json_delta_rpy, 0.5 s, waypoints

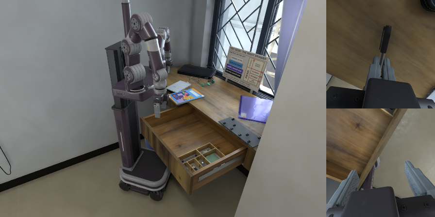R 255 -275 1066, 1 -1 -100, 0 -100 1, 94. L -9 648 925, 0 0 -100, 97 -26 0, 8. Base. Camera 593 -1183 1696, -28 80 -54, 94 33 -1

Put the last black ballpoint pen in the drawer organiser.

{"left": {"position": {"x": -0.5, "y": -0.3, "z": 31.5}, "rotation": {"roll": -0.3, "pitch": 0.0, "yaw": 0.0}, "grip": 0.00}}
